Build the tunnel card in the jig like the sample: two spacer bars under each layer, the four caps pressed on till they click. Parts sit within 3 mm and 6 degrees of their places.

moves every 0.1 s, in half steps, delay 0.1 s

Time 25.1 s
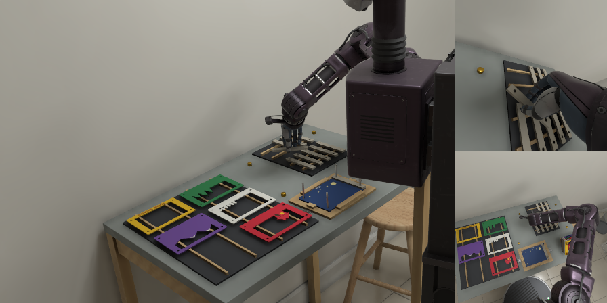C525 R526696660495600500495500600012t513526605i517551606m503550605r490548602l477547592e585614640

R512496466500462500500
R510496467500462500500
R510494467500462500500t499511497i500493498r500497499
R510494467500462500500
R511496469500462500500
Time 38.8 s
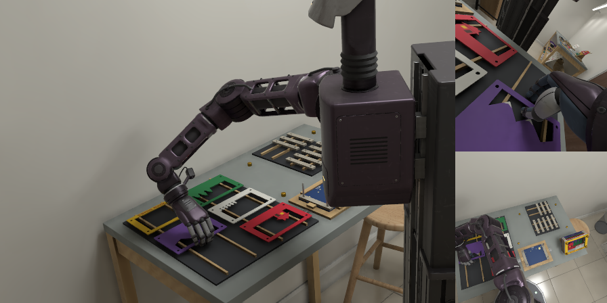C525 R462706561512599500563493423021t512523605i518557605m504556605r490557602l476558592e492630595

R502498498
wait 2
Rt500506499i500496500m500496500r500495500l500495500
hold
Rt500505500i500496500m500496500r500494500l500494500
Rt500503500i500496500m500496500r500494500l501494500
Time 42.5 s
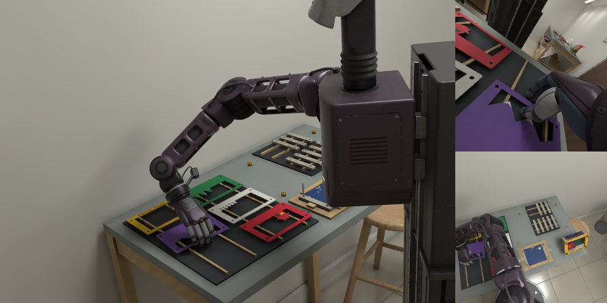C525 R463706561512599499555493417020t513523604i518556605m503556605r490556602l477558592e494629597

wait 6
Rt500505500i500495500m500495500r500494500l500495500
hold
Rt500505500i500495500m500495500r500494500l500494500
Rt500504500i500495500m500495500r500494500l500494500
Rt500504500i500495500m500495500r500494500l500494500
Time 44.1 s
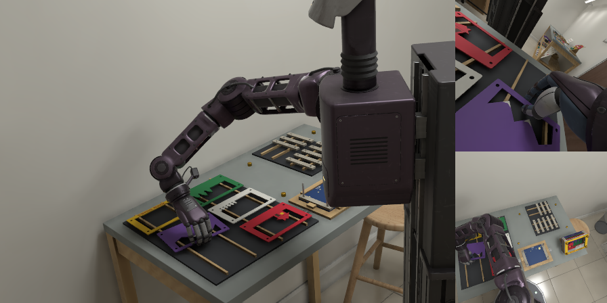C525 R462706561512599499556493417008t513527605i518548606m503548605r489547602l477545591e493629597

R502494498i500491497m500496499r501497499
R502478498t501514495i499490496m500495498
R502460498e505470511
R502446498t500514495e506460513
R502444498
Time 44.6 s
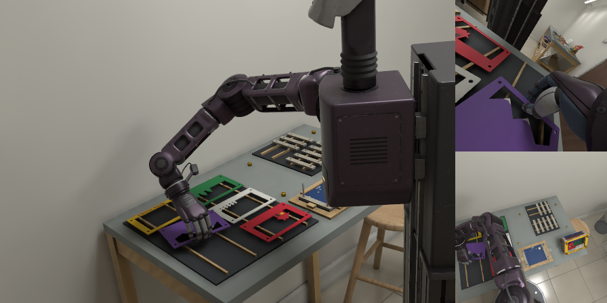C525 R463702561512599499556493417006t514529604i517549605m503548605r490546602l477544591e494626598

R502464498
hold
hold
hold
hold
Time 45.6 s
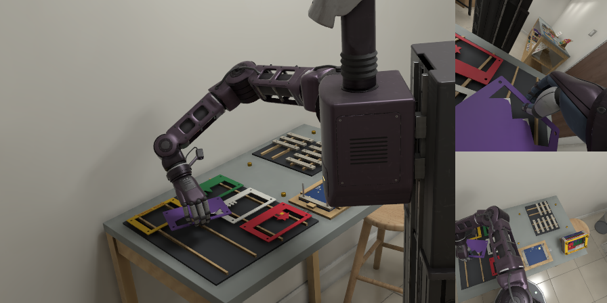C525 R463694564511599497540493408006t513529604i517548605m503547605r490546602l477544591e501621605

R509496523500540500500
R507496521500538500500e537490526
R507496521500538500500
R508496519500538500500
R508496519500538500500
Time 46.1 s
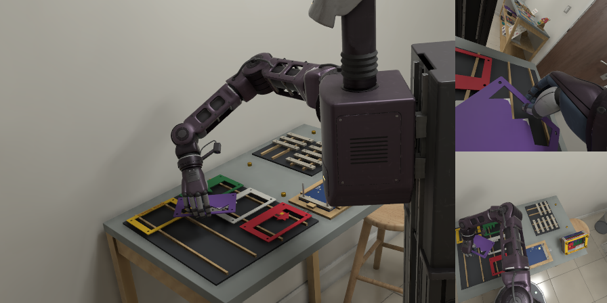C525 R465693571510599493505493400006t513529605i517549605m503548605r490546602l477544591e512619613

R506494519500538500500
R506496519502538500500
R508496519502538500500
R508496519500538502500
R506496517500538502500
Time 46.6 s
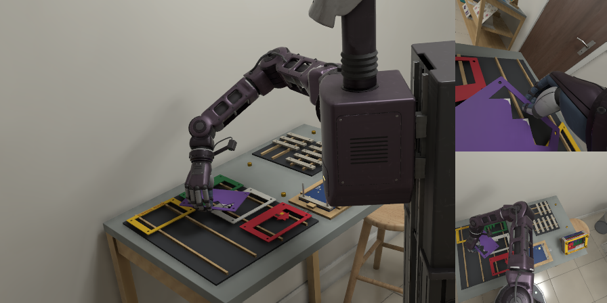C525 R467692576507599491470493405006t513529605i517549605m503548605r490546602l477544591e523618618

R506496517500538500500
R506496517500538500500
R506496519500540500500
R506496519500540500500
R506494517502538500500
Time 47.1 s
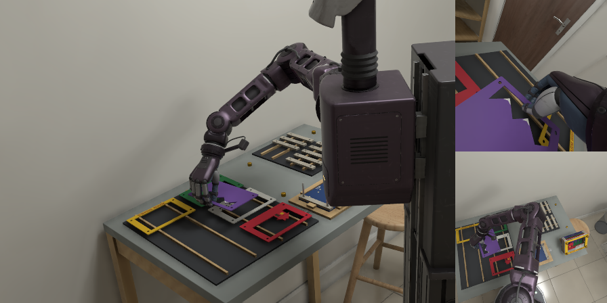C525 R468692582503599489439493421006t513529605i517549605m503548605r490546602l477544591e535617622

R508494517502538500500
R508496517500538500500
R506496517500538500500
R506496517500540500500t498515495
R506496517500540500500
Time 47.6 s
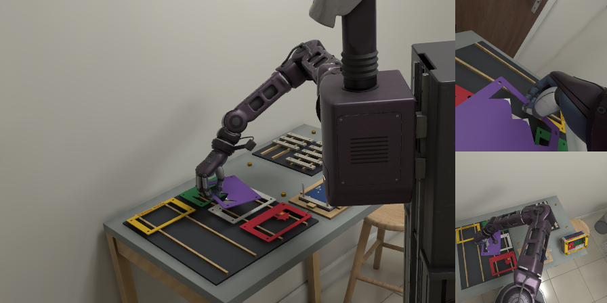C525 R470690587499599489415493447006t513529605i517549605m503548605r490546602l477544591e544617623

R506496519500540500500
R506496519502538500500
R506496519502538500500
R506496519500540500500
R505496522500540500500
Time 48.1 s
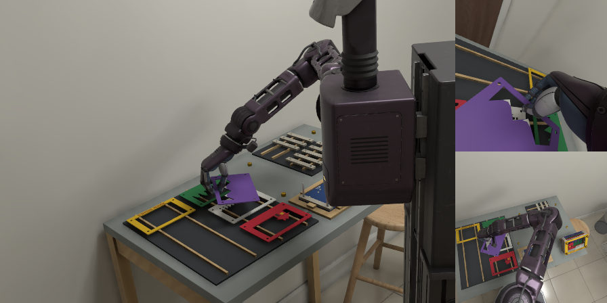C525 R472690593495599491402493480006t512529605i517548605m503548605r490546602l477544591e552618623

R505496522500540500500
R507496523500538500500
R507496525500540500500
R507496523500536500500
R504496514500524500500t500515494m500497499r500498499
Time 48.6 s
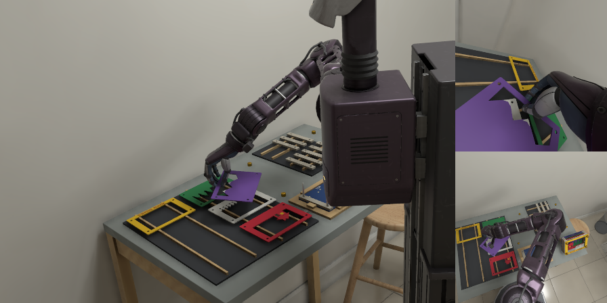C525 R473689599492599493401493516006t512529605i517548605m503548605r490546602l477544591e556618623

hold
hold
hold
hold
hold
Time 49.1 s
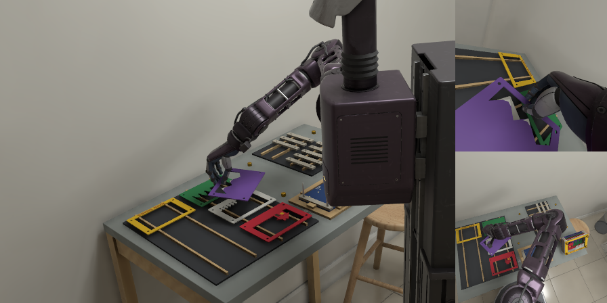C525 R474688601491599494404493526006t512529604i517548605m503548605r489546602l477544591e556618623

R500500496
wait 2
R500500498
hold
B500500499
B497501492
B493504478
R502498498 B488508462
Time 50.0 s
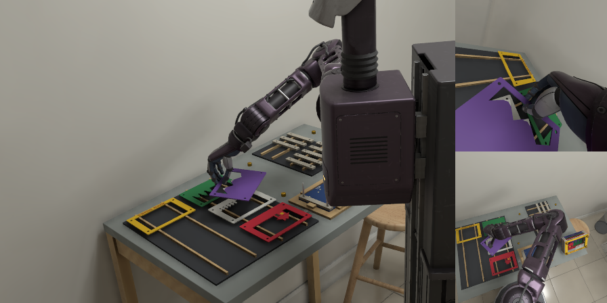C525 R475689602491599494404493527006t512529604i517548605m503548605r489546602l477544591e557618623

B485510448
B481512438
B479514431
Rt501515495 B479515429
B480514430
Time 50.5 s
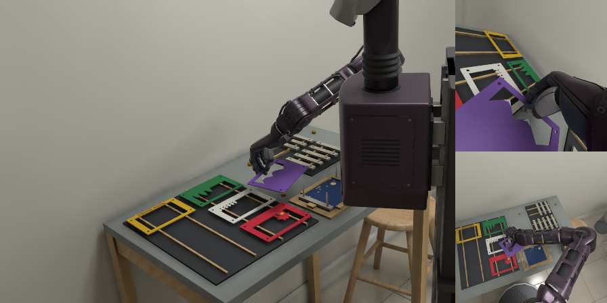C525 R507688611490599496412493547006t512529604i517548605m503548605r489546602l477544591e588618615

B481512436
B483511444
B486509456
R497500499501500497500 B491506470
B496502486
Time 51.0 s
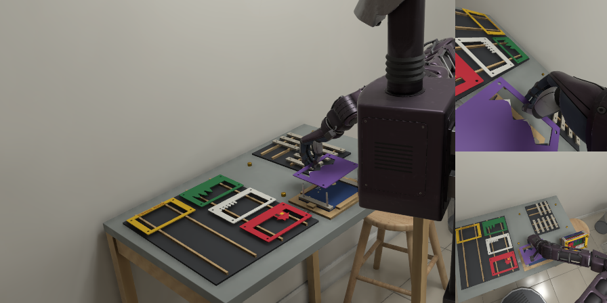C525 R539688613489599498424493565006t512529604i517548605m503548605r489546602l477544591e621618599

hold
hold
hold
R499498496
hold
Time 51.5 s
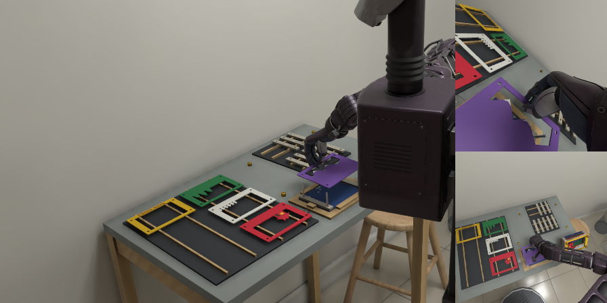C525 R541688614490600498425494566006t512529604i517548605m503548605r489546602l477544591e624618597

hold
hold
R499516498499504498500
R501532497497506499500
R501530497
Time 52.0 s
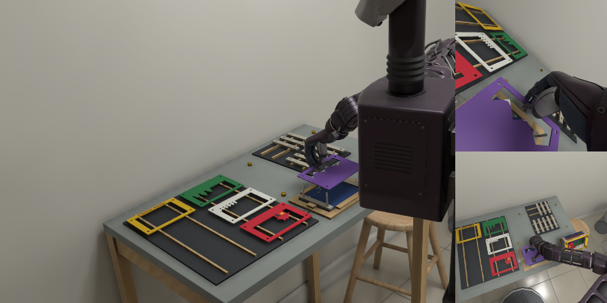C525 R541691613491600498426494567006t512529604i517548605m503548605r489546602l477544591e623618597

R499516498500502500500
R499508498
hold
hold
hold
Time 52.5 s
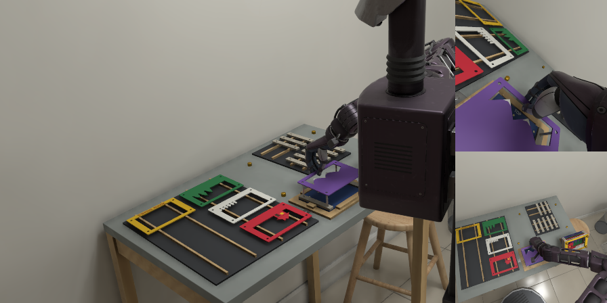C525 R541694613490600498427495568006t512529604i517548605m503548605r489546602l477544591e621618598

R501502497
R499508496
R498522497
R499536498
R499542498
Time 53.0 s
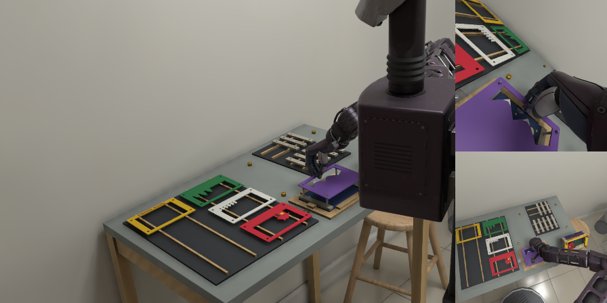C525 R541697613490599498427494568006t512529604i517548605m503548605r489546602l477544591e620618599

R499538498
R499524498
hold
hold
hold
hold
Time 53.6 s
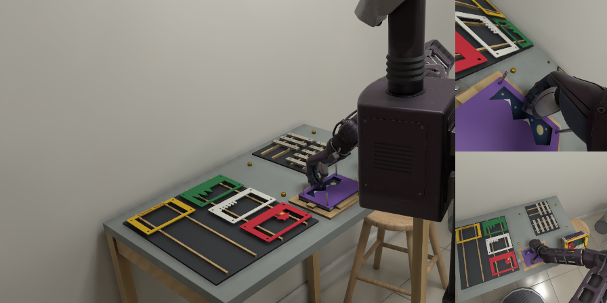C525 R541704613490600498427495568006t512529604i517548605m503548605r489546602l477544591e615620601

hold
R498498501
hold
R500498500
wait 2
Rt500511496i500494498m500498499r500499500
Rt500504499i500498500m500499500
Rt500499500i500501500m500501500r500501500l500501500
Rt500497500i500503500m500503500r500503500l500504500
Rt500495500i500505500m500505500r500505500l499505500
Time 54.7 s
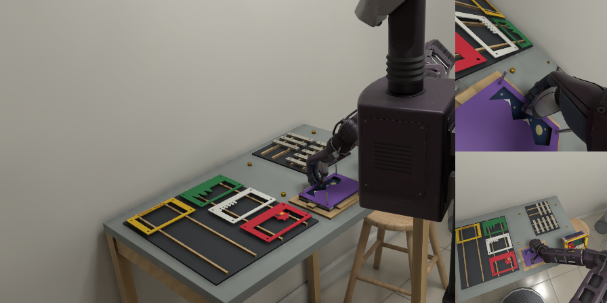C525 R541704613490600498427495568008t513528605i518549606m503548606r489547602l477544591e615619601

Rt500494500i500507500m500508500r500509500l500511500
Rt500496500i500505500m500506500
Rt500499500l500508500
Rm501501500l501504500
hold
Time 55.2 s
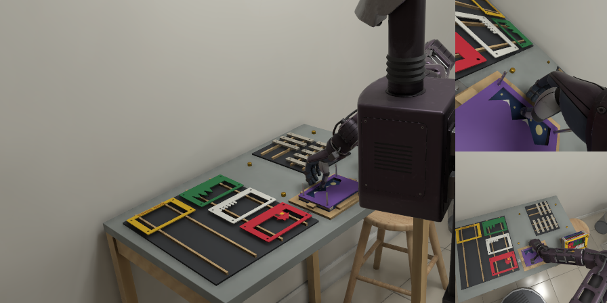C525 R541704613490600498427495568022t512522605i518556606m503556605r489556602l476556591e615619601

R499494498
R499466498
R498436501500502500500
R495434508500512500500
R495450518500524500500
